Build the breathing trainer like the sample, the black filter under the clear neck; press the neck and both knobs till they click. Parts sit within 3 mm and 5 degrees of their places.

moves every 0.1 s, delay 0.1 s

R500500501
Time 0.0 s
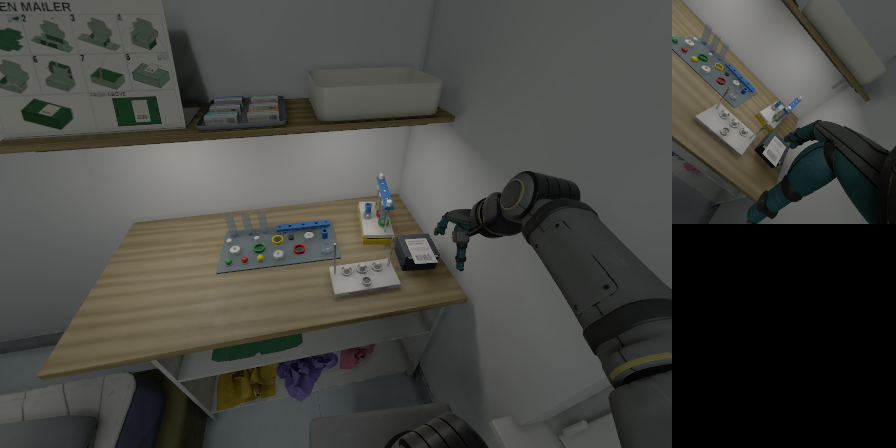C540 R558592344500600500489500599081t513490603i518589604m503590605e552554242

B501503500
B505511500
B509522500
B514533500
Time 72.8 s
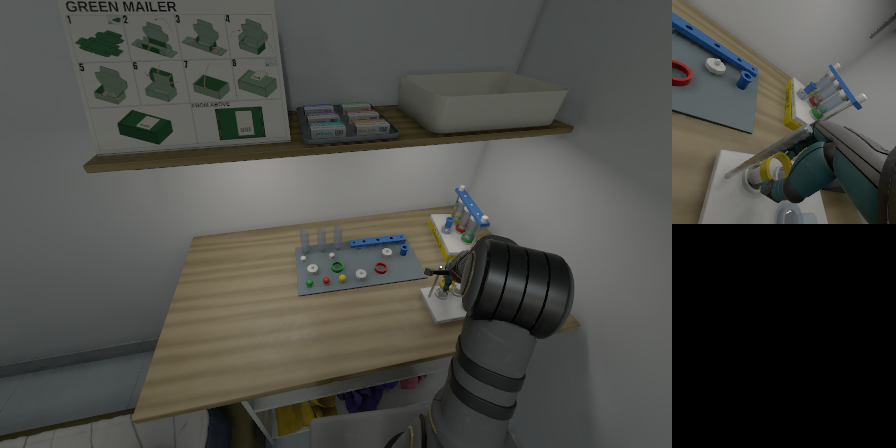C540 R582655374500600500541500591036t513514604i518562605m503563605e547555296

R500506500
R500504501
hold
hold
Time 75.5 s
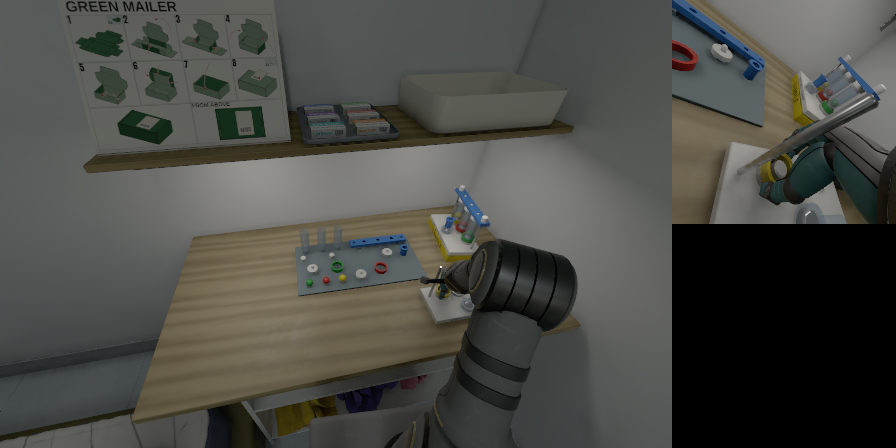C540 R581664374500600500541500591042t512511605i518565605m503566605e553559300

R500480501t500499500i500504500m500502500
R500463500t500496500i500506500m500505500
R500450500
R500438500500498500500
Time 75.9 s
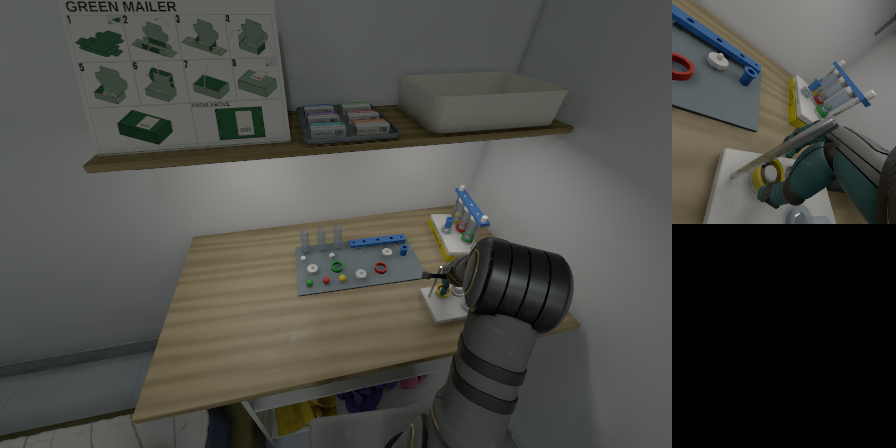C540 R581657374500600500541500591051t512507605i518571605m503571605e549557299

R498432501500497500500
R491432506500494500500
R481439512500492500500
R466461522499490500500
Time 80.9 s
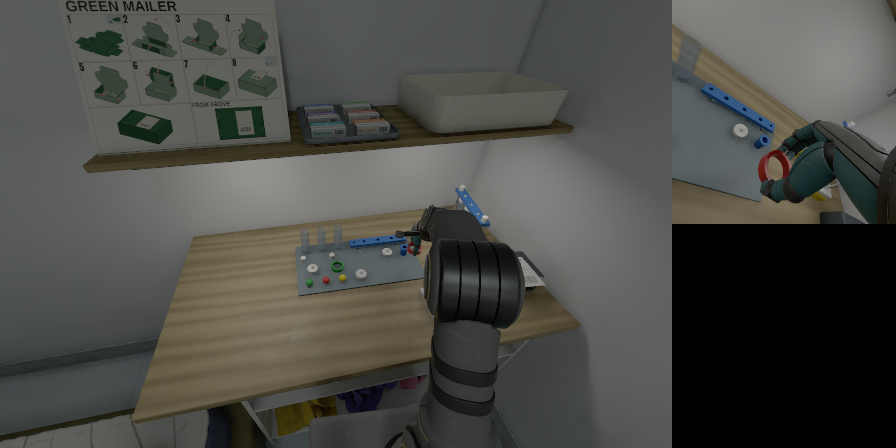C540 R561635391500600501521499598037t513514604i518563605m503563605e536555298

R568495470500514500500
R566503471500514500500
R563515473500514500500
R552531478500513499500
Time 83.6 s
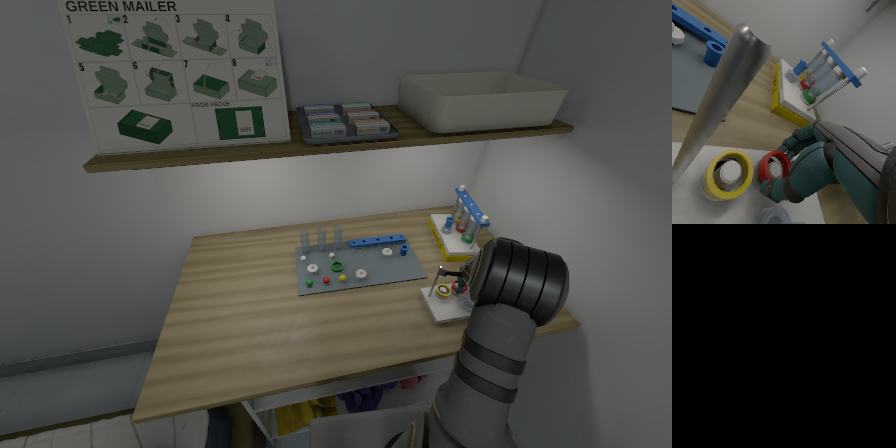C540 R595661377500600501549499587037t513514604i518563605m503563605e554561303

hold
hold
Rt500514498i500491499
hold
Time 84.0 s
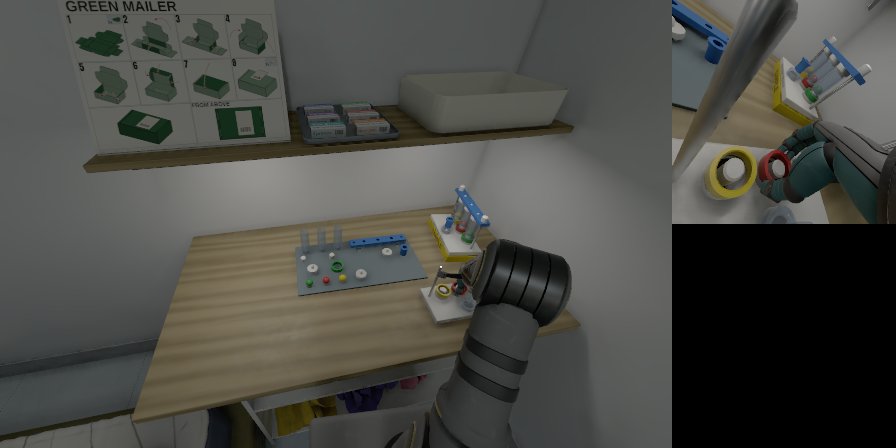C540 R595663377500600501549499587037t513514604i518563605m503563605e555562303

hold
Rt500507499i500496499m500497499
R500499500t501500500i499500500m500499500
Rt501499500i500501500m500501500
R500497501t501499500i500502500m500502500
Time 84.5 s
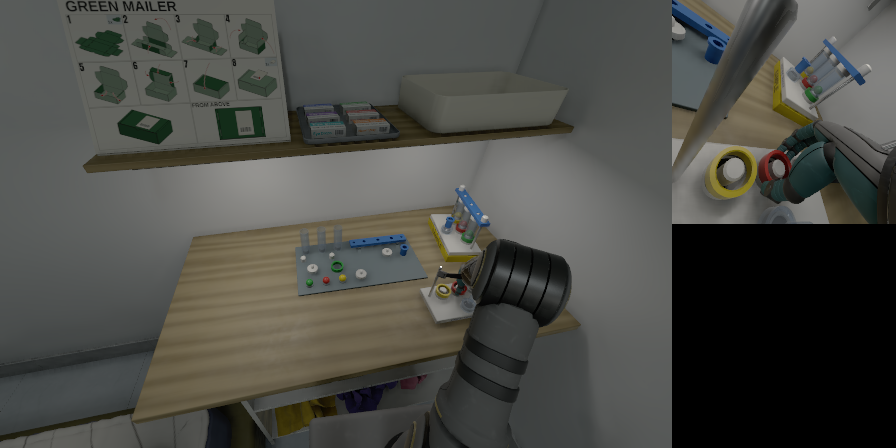C540 R595663377500600501549499587039t512512605i518564606m503564605e555562303

R500490501t500499500i500502500m500503500
R500479501t500501500i500500499m500501500
R500462500t500495500i500505500m500506500
R500447500t500494500i500508500m500507500
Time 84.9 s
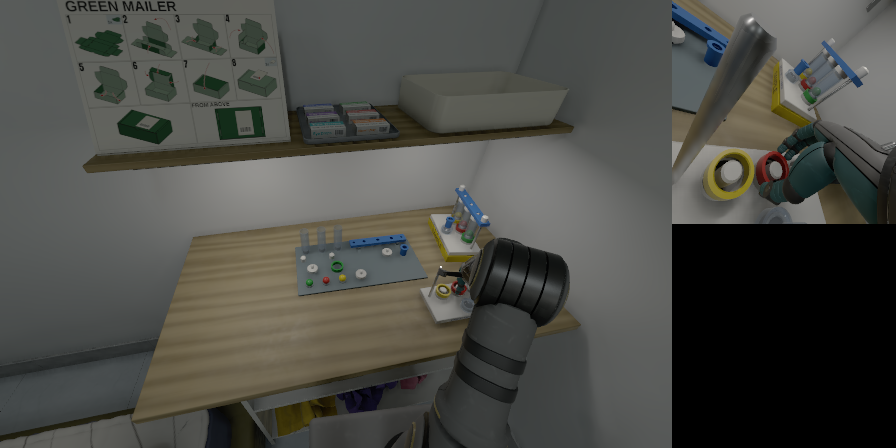C540 R595660377500600501548499587042t513511605i518565605m503566605e554561303

R500435500
R497429501500499500500
R486432503499498500500
R472440507499497500500
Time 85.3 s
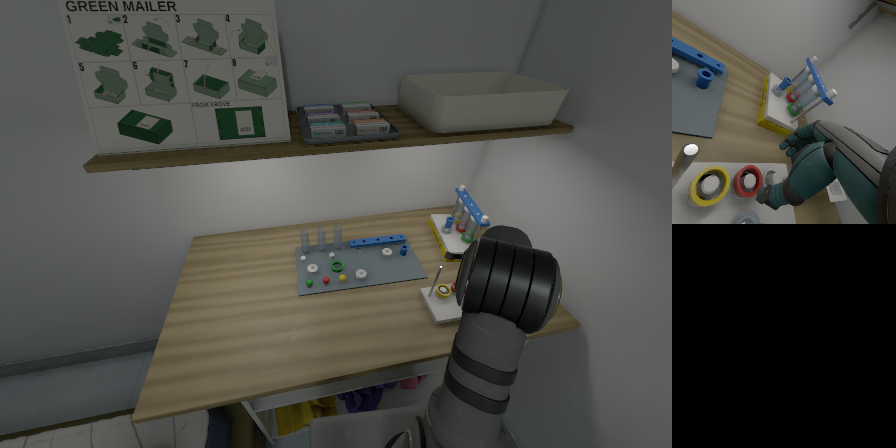C540 R594639377500600501548499588054t513506605i518573605m503573605e544554295

R455462512499496500500
R442485517500496500500
R434506519500495500500
R431517520500495500500
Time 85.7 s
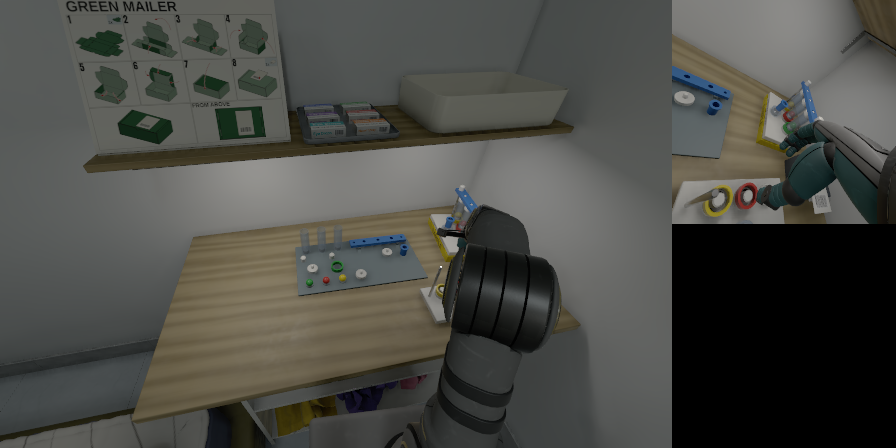C540 R580627381500600501544499590055t513506605i518573605m503573605e537552291

R430522520500495500500
R430523520500495500500
R430523520500494500500
R430523520500494500500
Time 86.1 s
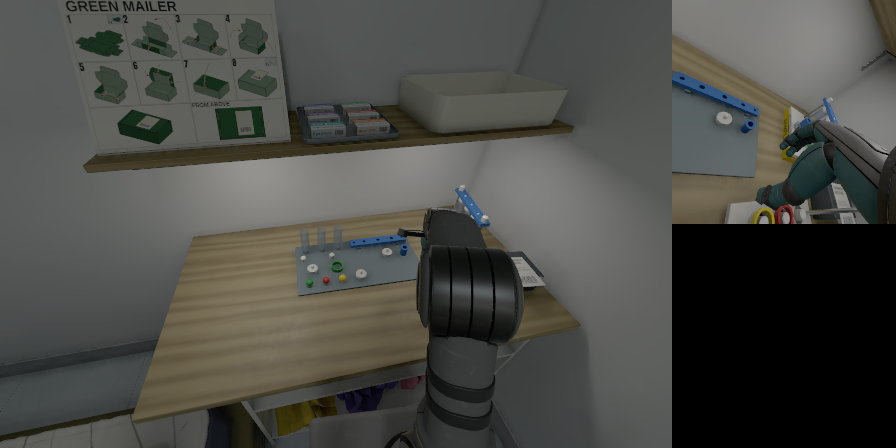C540 R561633386500600500540499592055t513506605i518573605m503573605e531553293

R430523520500494500500
R430523520500494501500
R430523520500495501500
R431523520500495501500
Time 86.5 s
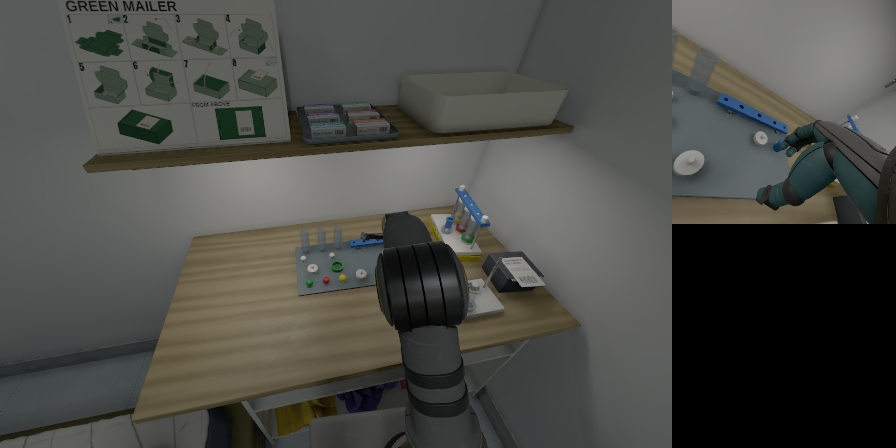C540 R536641393500600500533500594055t513506605i518573605m503573605e519558300

R431523519501495500500e462526514
R432524519501495500500e463529514
R436527518501495500500e465531514
R444530516500496500500
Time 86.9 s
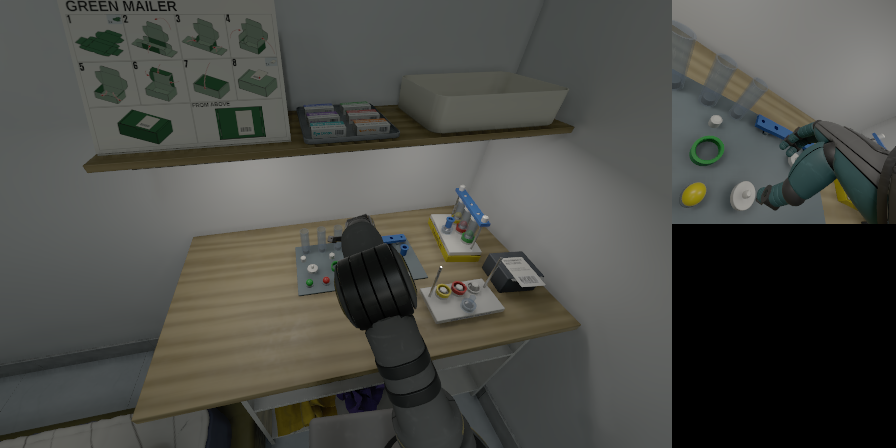C540 R516648398500600500529500596055t513506605i518573605m503573605e510565303

R460532512
R476531507500498500500
R490525503
R497518501
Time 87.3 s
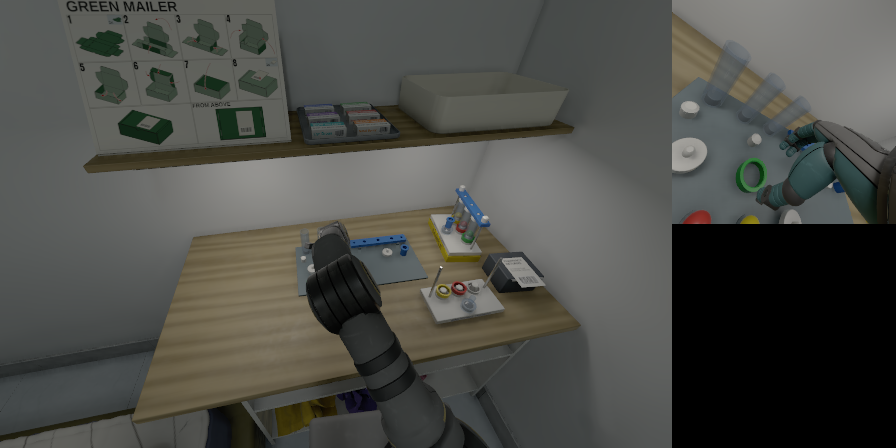C540 R501659405501600500525500597055t513506605i518573605m503573605e502575310

R500512500
R501508500
R501505500
hold
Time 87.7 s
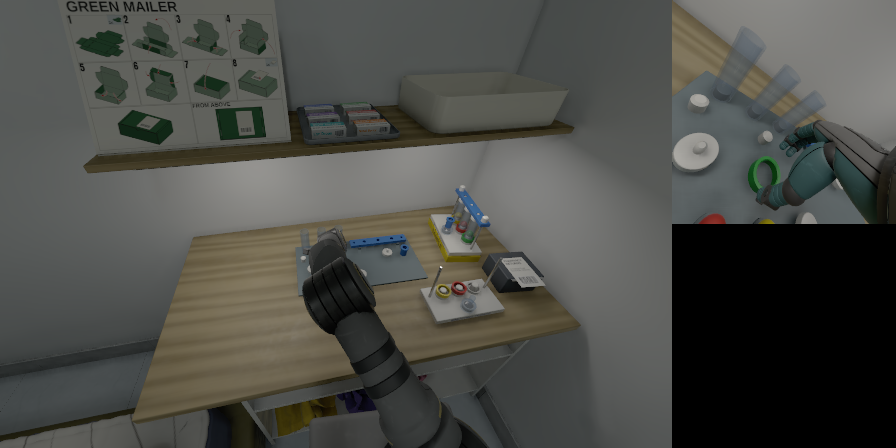C540 R500664406501600500524500597055t513506605i518573605m503573605e501578312

R501501500
hold
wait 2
R500504499500499501500
R500509498t500503500i500497500m500497500
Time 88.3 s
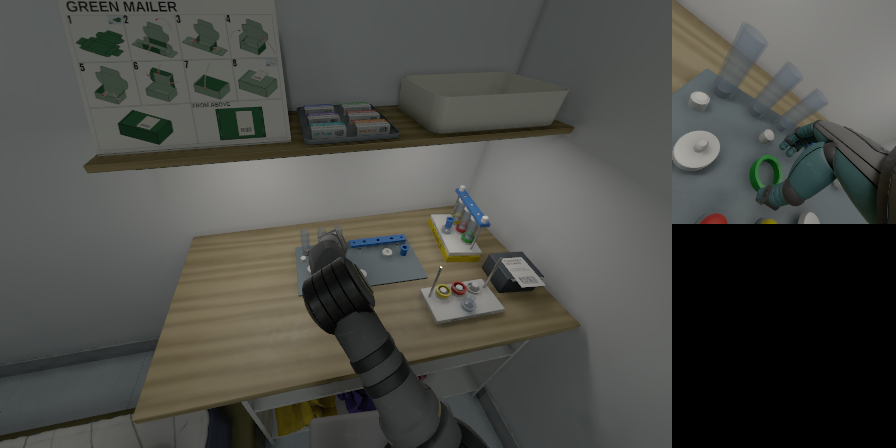C540 R500665406501600500524499597055t513506605i518573605m503573605e501578312

R500512498t500506500i500495500m500495500
R501511499i500495500m500495500
R501508499t500505500i500495500m500495500
Rt500504500i500495500m500495500
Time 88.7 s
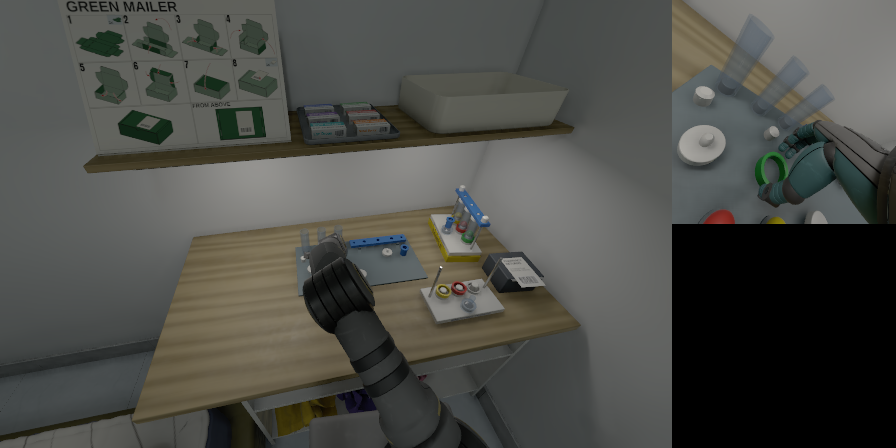C540 R499668405500600500524500597046t513510605i518569605m503569605e501579313

Rt500504500i500495500m500495500
R500501500t500504500i500495500m500495500
Rt500502500i500499500m500499500
Rt500508499i500497499m500498499
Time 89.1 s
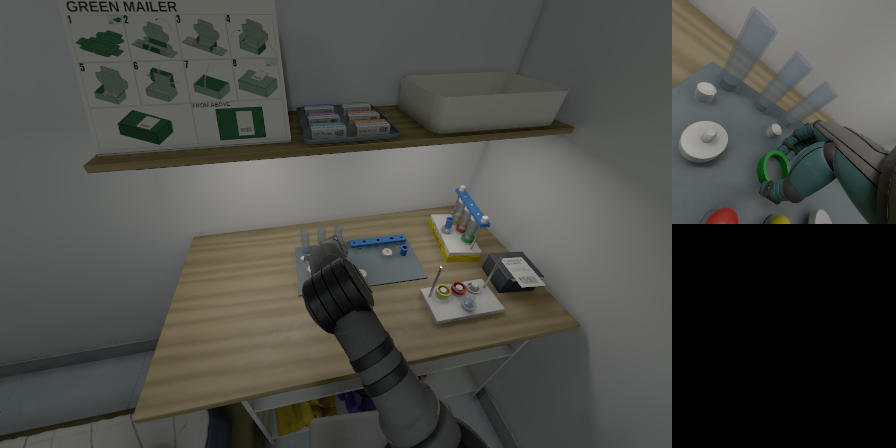C540 R499669405500600500524500597039t513512605i518564605m503564606e501580313

Rt501513498i499494499m500497499
R501500500t501514498i499492499m500496499
R501494500t501514498i499491499m500494499
R502484500500501500500
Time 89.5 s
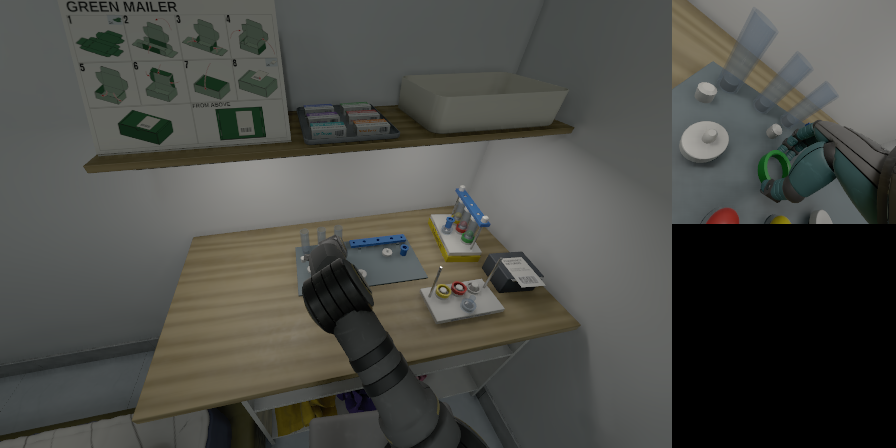C540 R499669405500600500524500597037t513514605i518564605m503564605e501580313

R510474498
R524469495500502500500t500514497i500491498
R541471492500502500500
R555479488500502500500
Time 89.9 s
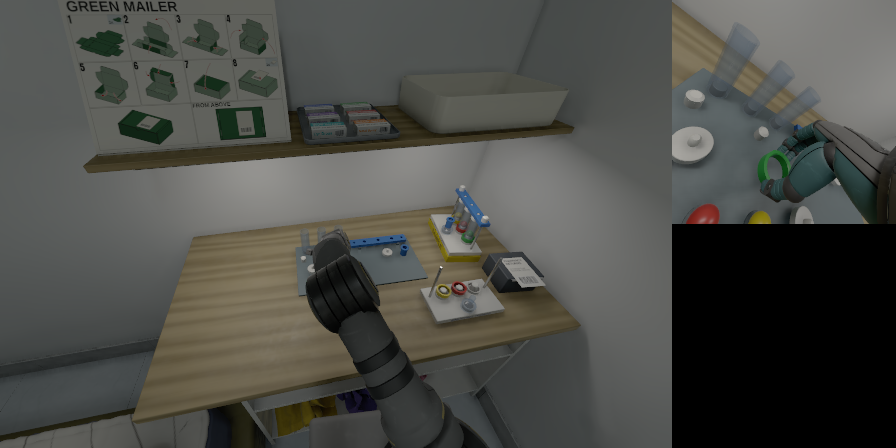C540 R503662404500600501525500597037t513514605i518563605m503563605e502576311

R564487486499503500500
R568492485499503500500
R569494485500503500500
R570495485500503500500
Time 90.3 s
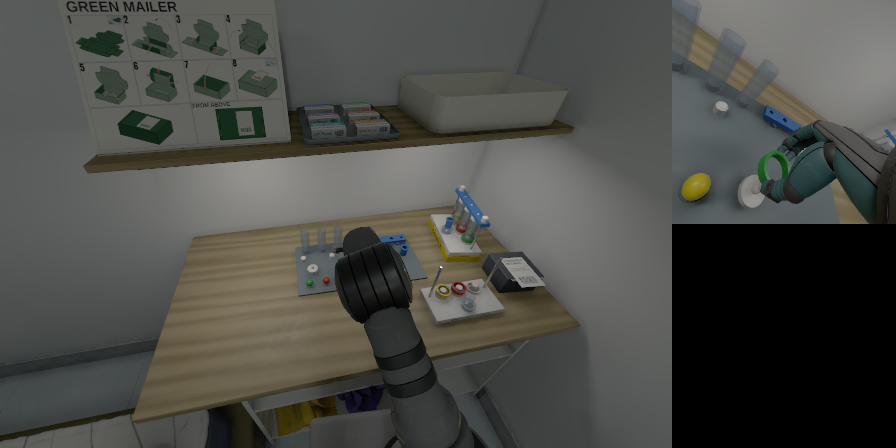C540 R526657400500600500528500596037t513514604i518563605m503563605e515566309

R570495484500503500500
R570495484499504500500
R569494484500504500500
R569494485500504500500
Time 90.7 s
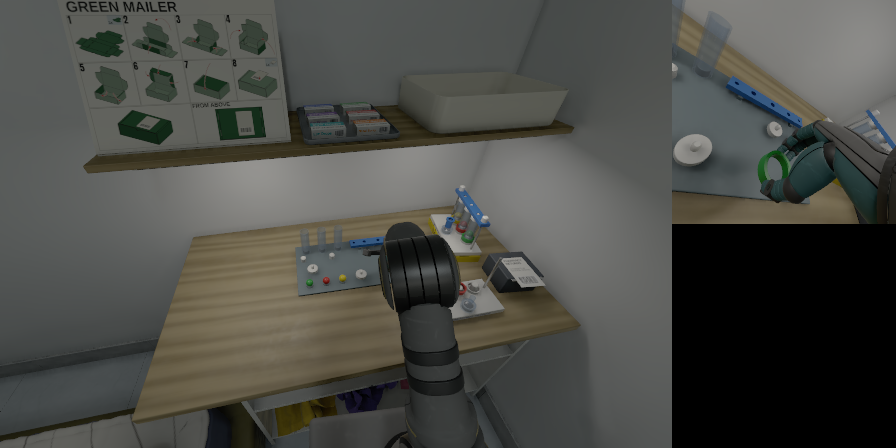C540 R545655392500600500532500595037t513514604i518563605m503563605e525561306

R569494485500503500500
R569495485500503500500
R570494485500503500500
R570494485500503500500
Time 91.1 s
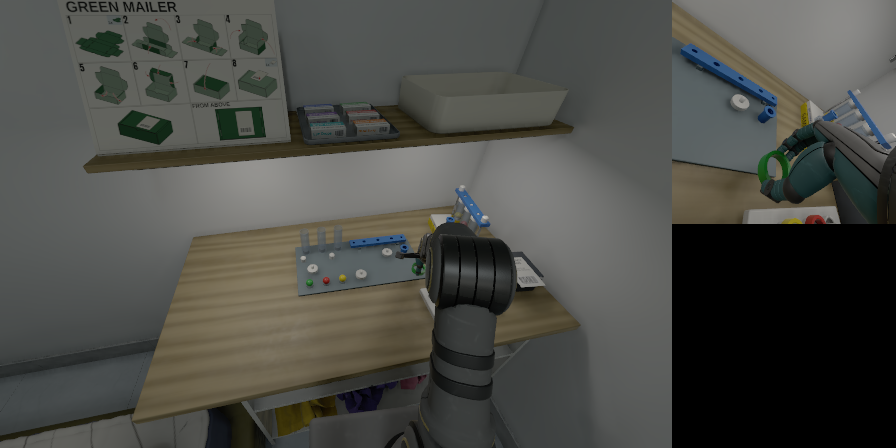C540 R567653388500600500535500594037t513514604i518563605m503563605e539559304

R570494484500504500500
R570495484
R568495485500503500500
R565495486500503500500
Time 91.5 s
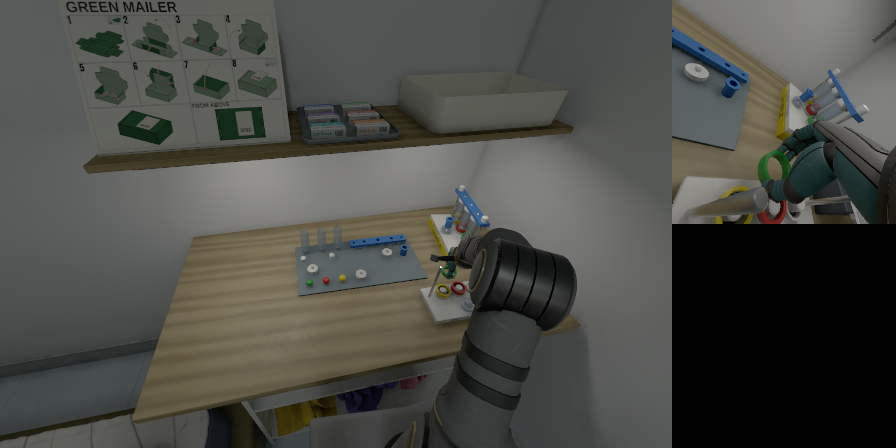C540 R589652383500600500538500592037t513514604i518563605m503563605e553559301

R555500488
R540507491
R524513494500501500500
R511514497
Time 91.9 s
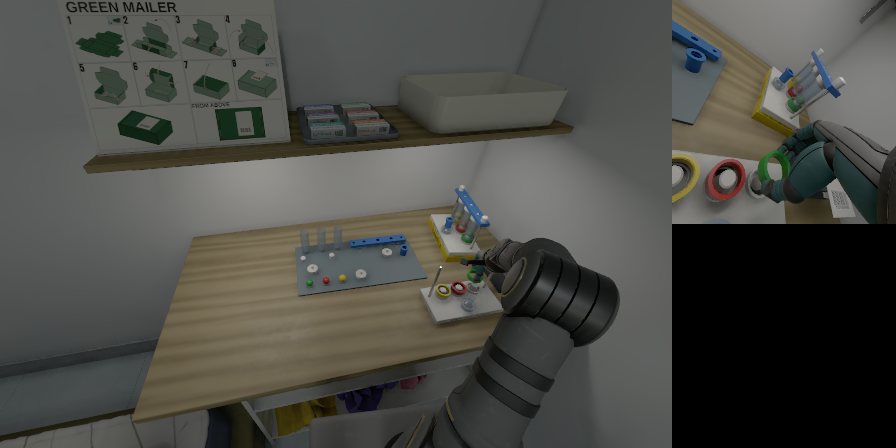C540 R606652379500600500540500592037t513514604i518563605m503563605e563562298

R504512499
R501509500
R500507501
R500504501
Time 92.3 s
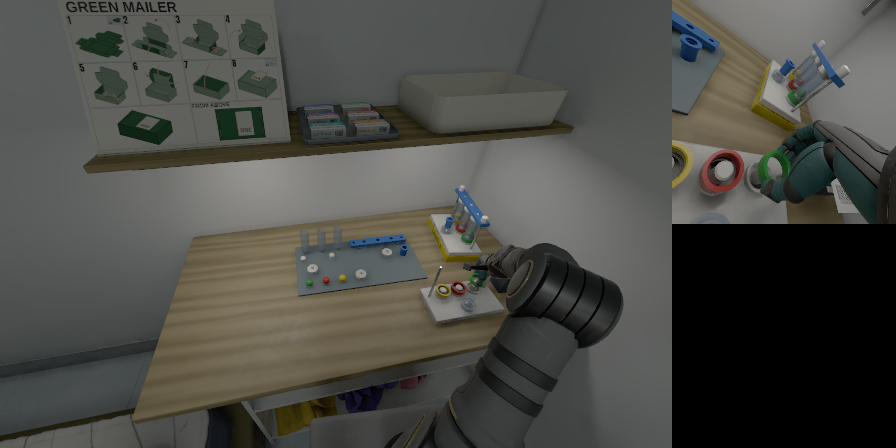C540 R608656379500600500541500591037t513514604i518563605m503563605e567565299

hold
R500501500
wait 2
R499503500
R499507501
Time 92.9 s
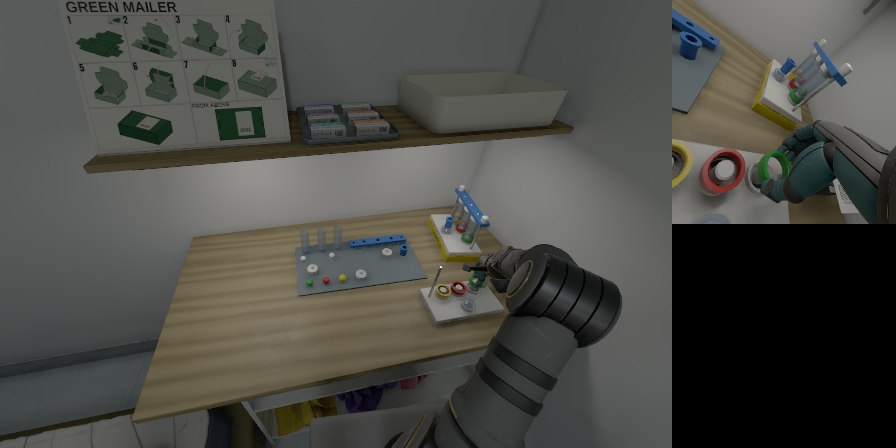C540 R608657379500600500541500591037t513514604i518563605m503563605e567565299

R499509501
R500510501
R500511501
R500512500
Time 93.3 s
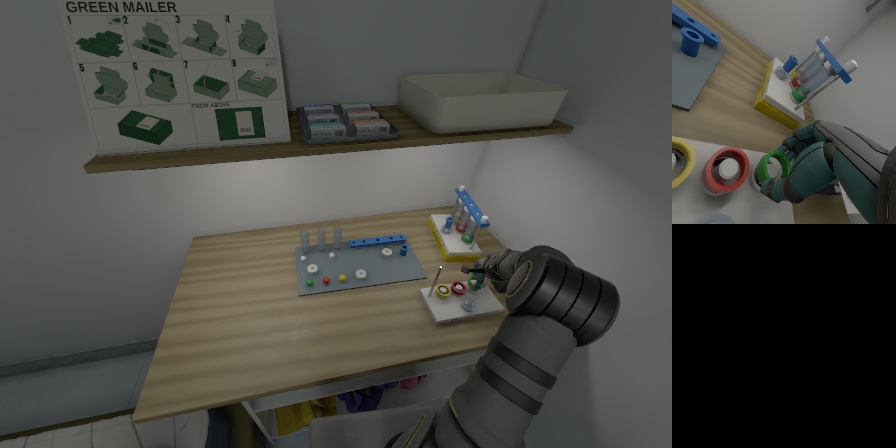C540 R608659379500600500541500591037t513514604i518563605m503563605e567566300

R500511500
R500508500
hold
hold
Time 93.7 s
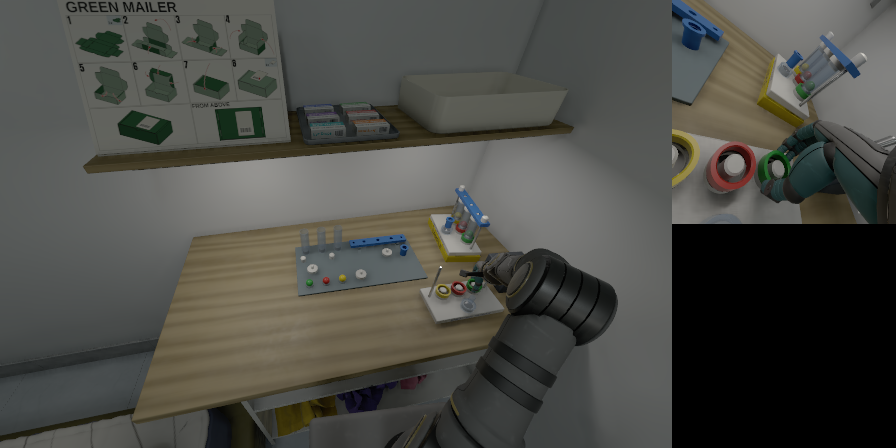C540 R608663379500600500541500591037t513514604i518563605m503563605e569568301

hold
Rt500507499i500496499m501497499
R500500500t500500501i500500501m500499500
Rt500499500i500501500m500501500
R500498500t500499500i500501500m500502500
R500492500t500499500i500502500m500503500
R498483502t500498500i500503500m500503500
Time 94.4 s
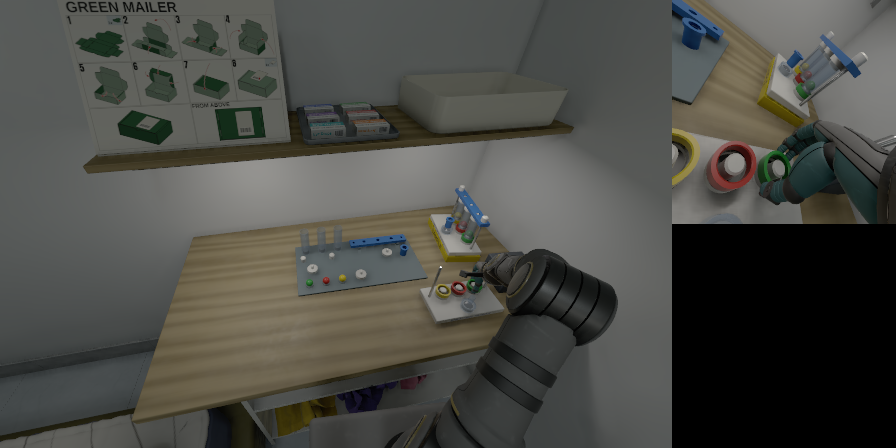C540 R608663379500600500541500591041t513511605i518565605m503565605e569568301

R492475507500499500500t500494500i500507500m500507500
R484472515500497500500t500501500i499500500m501500500
R471479526500495500500t500503500i500498500m500498500
R460489535500493500500i500497500
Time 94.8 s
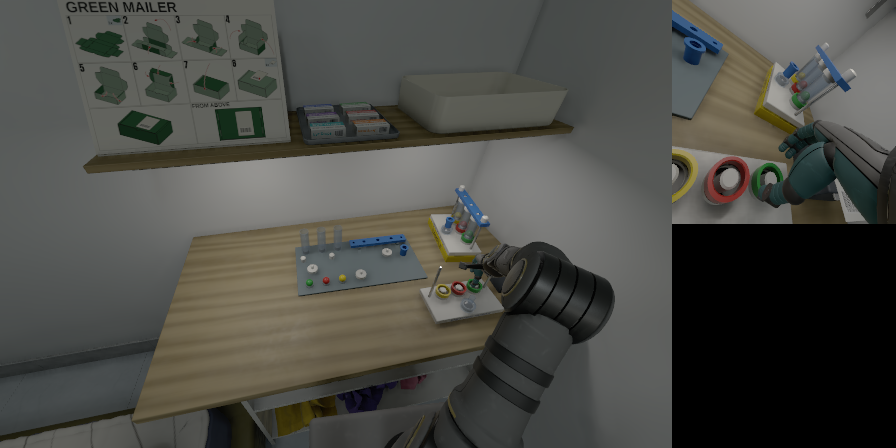C540 R605656382500600500539500592047t513509605i518568605m503569606e566565300

R453497542500492500500
R449501545500492500500m500499500
R449502546500492500500
R448502546501491499500
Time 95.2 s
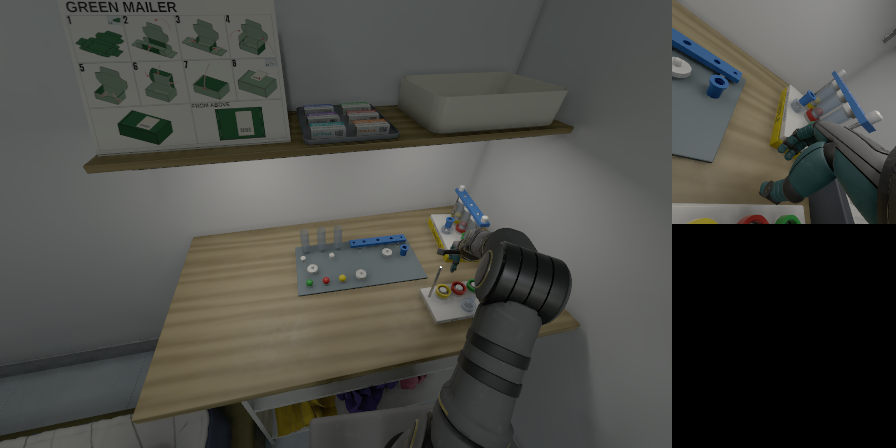C540 R590654394500600500532500595042t513512605i518566605m503566606e559566306

R448503545500491500500
R449503545501491500500
R451503543500492500500
R455502540501493500500
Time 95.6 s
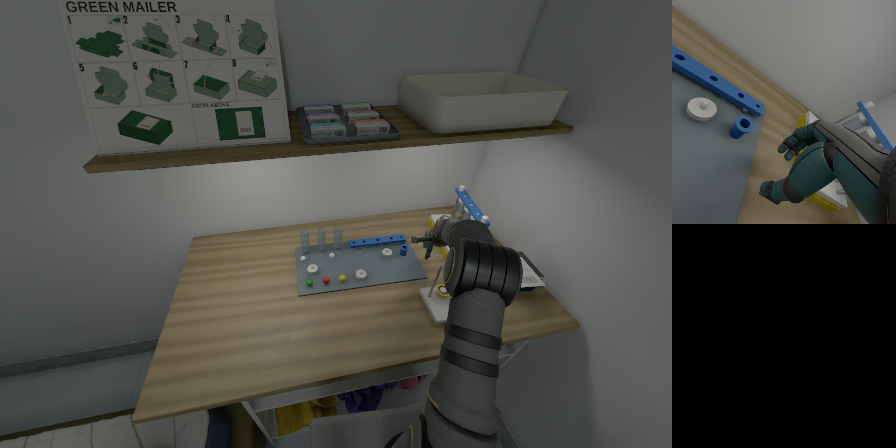C540 R574655409500600500522500598041t513512605i518566605m503566606e552572315

R463502533500495500500
R472502525500497500500
R483504515500498500500
R492506507
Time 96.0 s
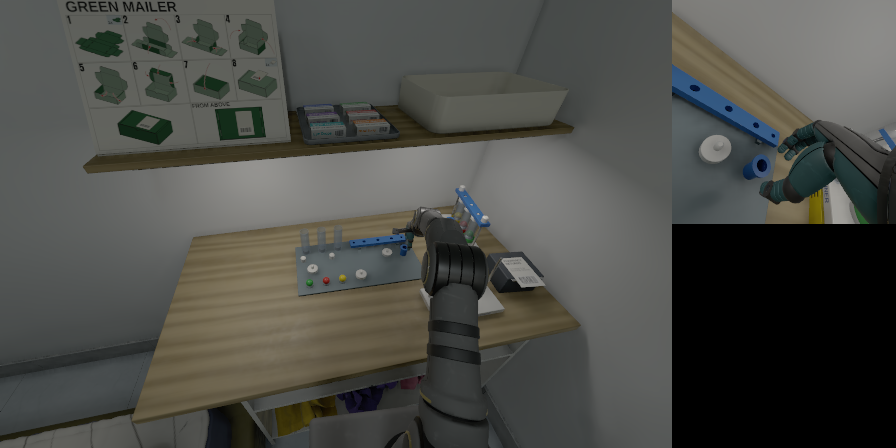C540 R562656419500600500517500599041t513512605i518566605m503566606e547579321

R497507502
R500506500
R500504500
R501503500
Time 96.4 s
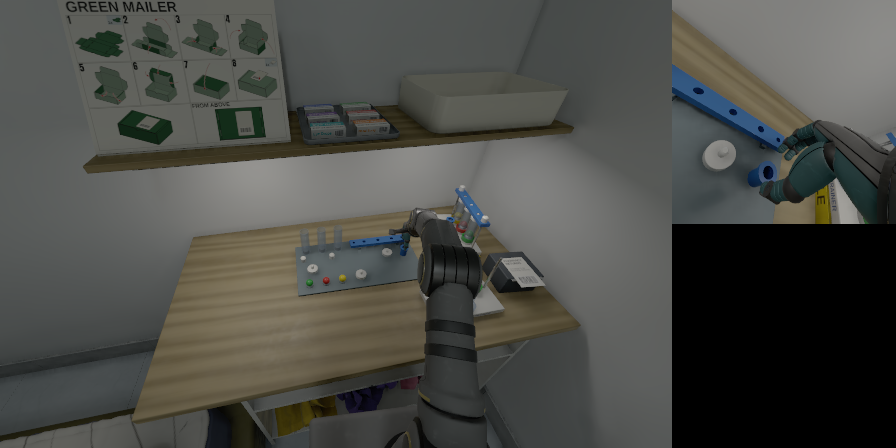C540 R561658420500600500516500599041t513512605i518566605m503566606e546581323

hold
R501501500
hold
hold
R499509499
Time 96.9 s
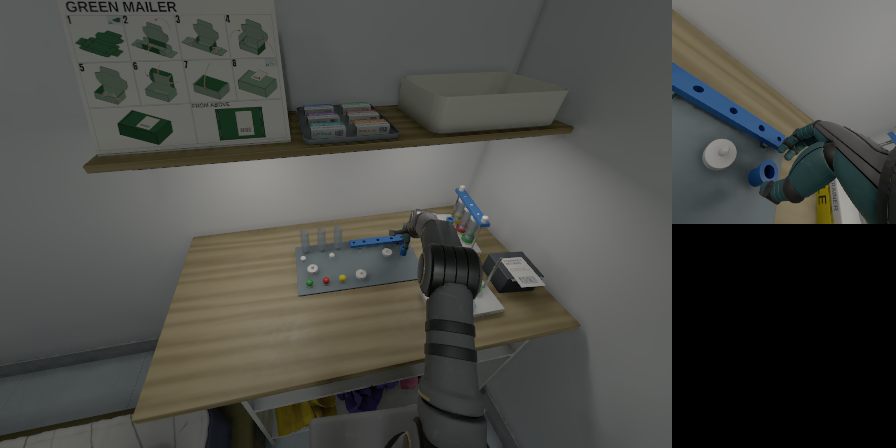C540 R561659420500600500516500599041t513512605i518566605m503566606e546582323

R499518498t500503500i500497500m500497500
R499521498t500505500i500495500m500494500
R500518498i500495500
R500510499t500505500i500495500m500494500
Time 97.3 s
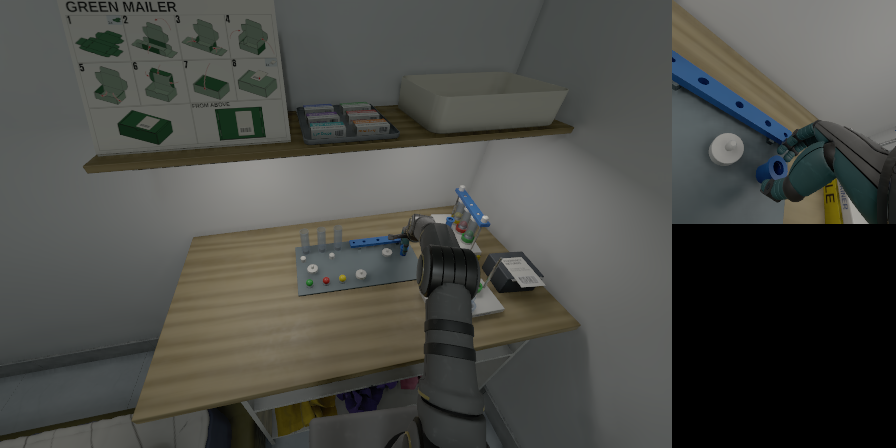C540 R561663420500600500516500599035t513515605i518563605m503562606e546583324

R500506499t500505500i500495500m500494500
Ri500495500m500494500
Rt500505500i500495500m500494500
Rt500505500i500495500m500494500
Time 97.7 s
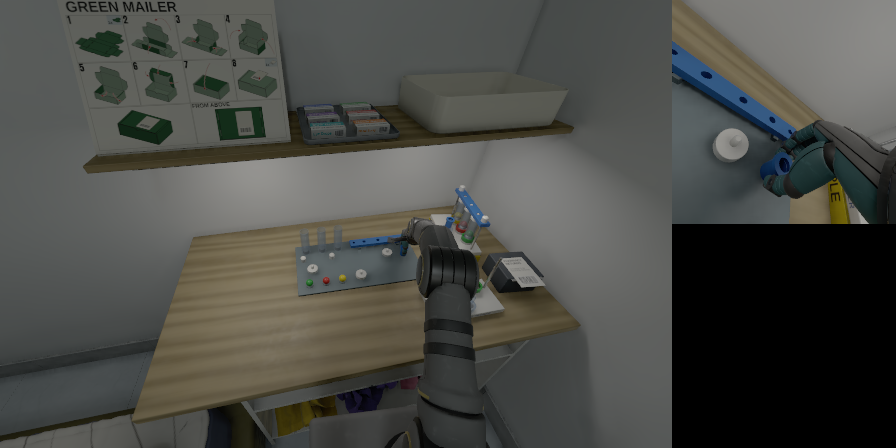C540 R561666420500600500516500599023t513520605i518557605m503555606e546584324

Rt500505500i500494500m500494500
Rt499500500i500494500m500499499
Rt500506498i500497499m501497498
R502496497t501512497i500495498m501496498
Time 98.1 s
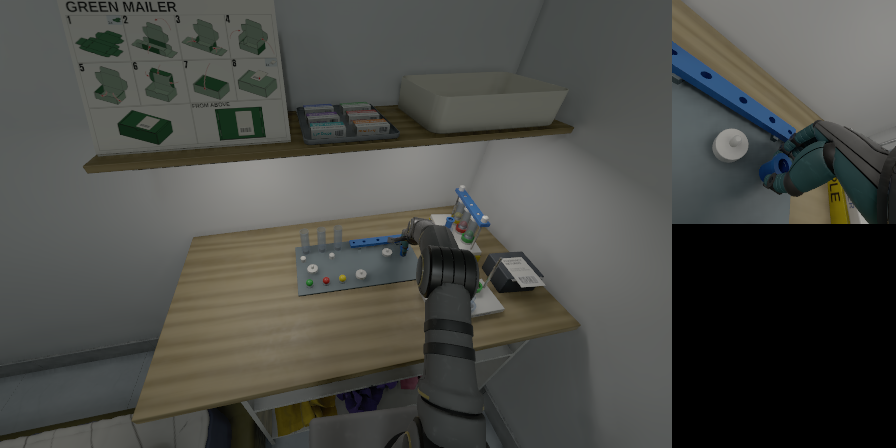C540 R561666420500600500516500599020t513520605i518552606m503552606e546584324

R505490493500502500500t501513497
R512484483500504500500t501511497
R520482470500506500500m500495498
R527482458500508500500i499494498
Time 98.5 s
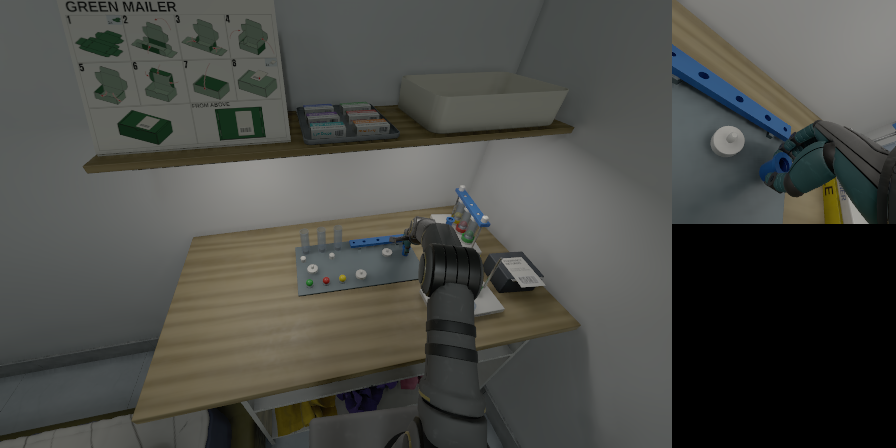C540 R563663417500600500518500598017t513523604i518553606m504553606e546581323

R532482449500510500500
R534482445500512500500t501511497i499493498
R536482444500513500500t501513497m500494498
R536482444499514500500t501514496i499492497
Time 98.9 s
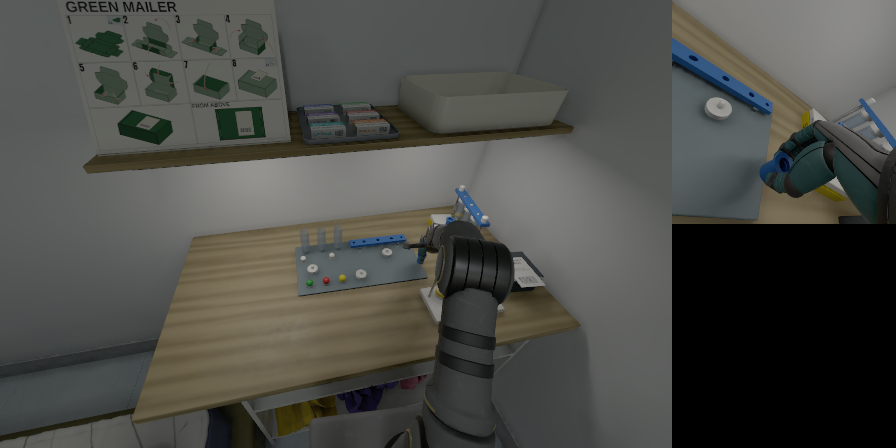C540 R574656399500600501531499595017t513523604i518553605m503552606e548566311

R536482444499514500500
R536481444499514500500
R536481444499513500500
R535482446499512500500
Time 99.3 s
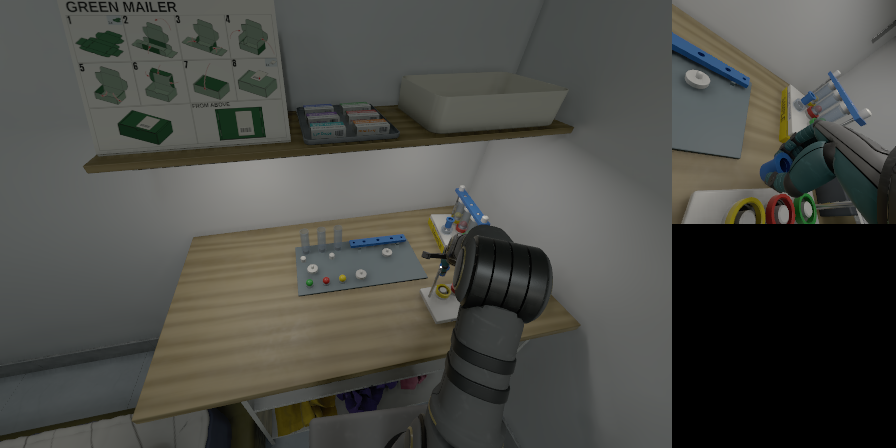C540 R586650381500600501545499589017t513523604i517553605m503552606e548557300

R533483449500511500500
R529486456500509500500
R523489464500507500500t501509498i500494498m501495498
R516494475499505500500
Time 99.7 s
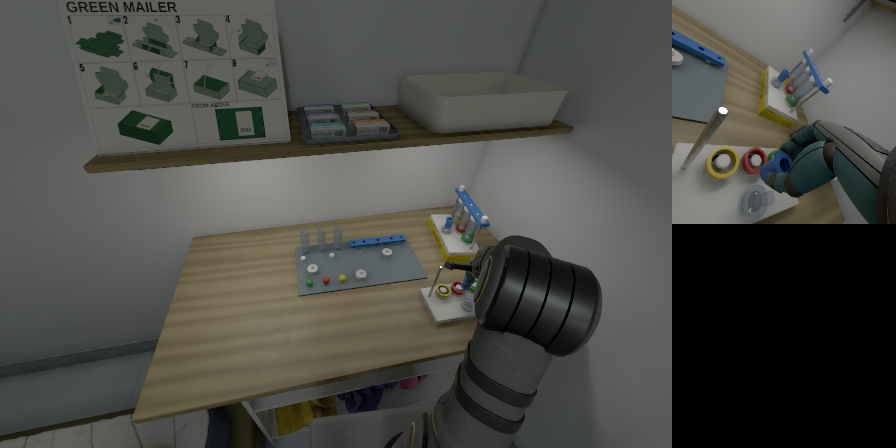C540 R595645366500600501554499584017t513523604i517553605m503552606e549552290

R509501486
R504505495
R501507499
R500506501
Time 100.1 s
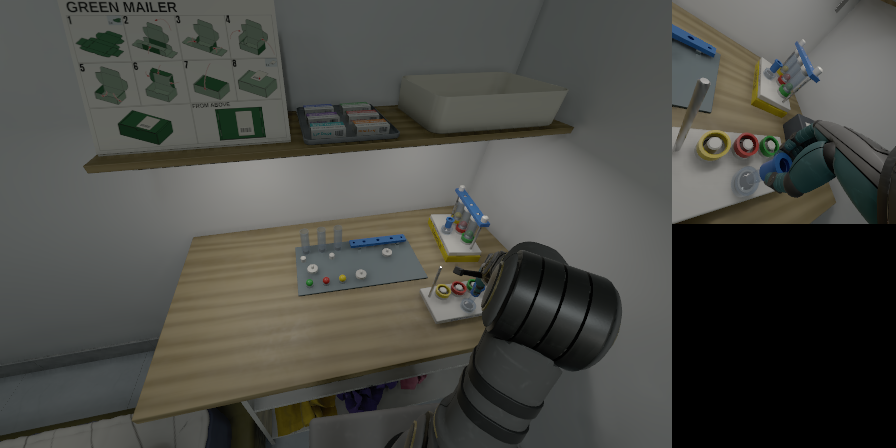C540 R598646363500600500556499583017t513523605i518553605m503552606e549552289

R500504501
hold
hold
R500501500
hold
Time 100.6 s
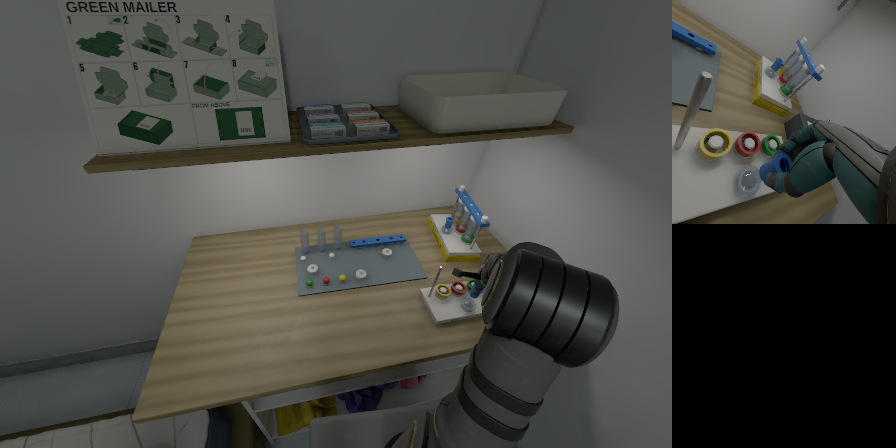C540 R598647363500600500556499583017t513523605i518553605m503552606e549552289

hold
hold
R501502501
R502504501
R502506501
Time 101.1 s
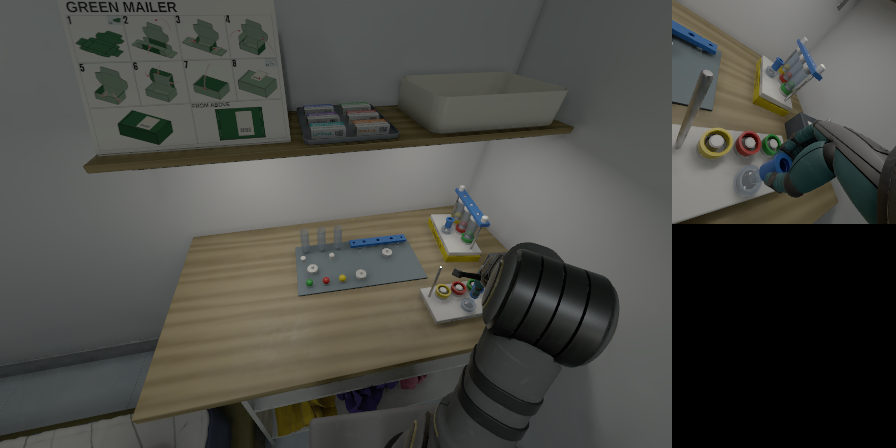C540 R598648363500600500556499583017t513523605i518553605m503552606e550553289

R502508501
R501509501
R500510501
R499511501
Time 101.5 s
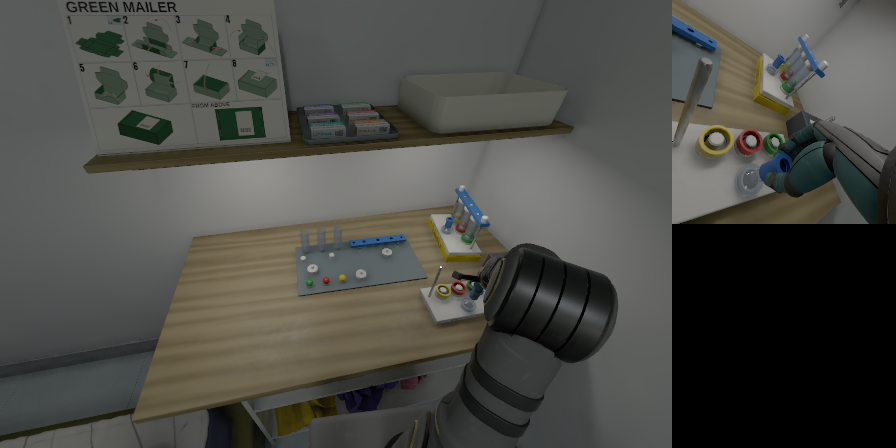C540 R598650363500600500556499583017t513523605i518553605m503552606e551553290

R500512501t500511497
R500512501
R501511500
R501510500t501512497
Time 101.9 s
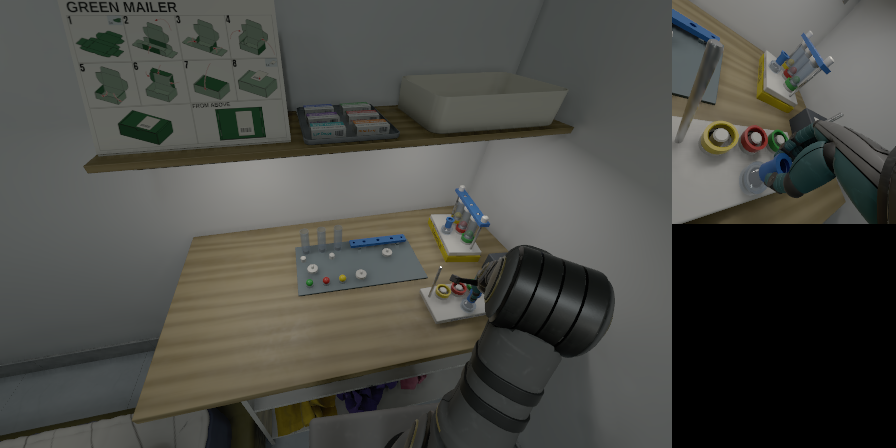C540 R598654363500600500556500583017t513522605i518552605m503552606e553555293

R501507501t501514496
R501504501t500515496i500493498m500495498
R501502501
hold
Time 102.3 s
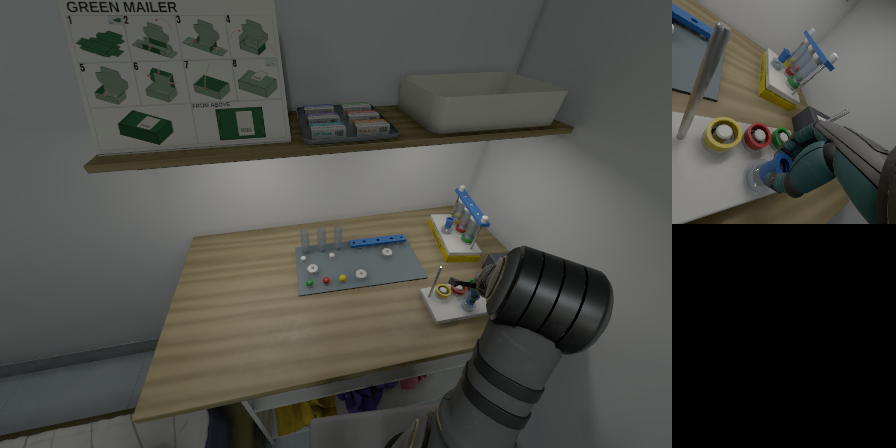C540 R598656363500600500556500583017t514522604i518552605m503551605e553555293

hold
hold
Rt500511498i499495499m500496499
R501499501t500504499i500498499m500499499
Rt500499500i500501500m500501500
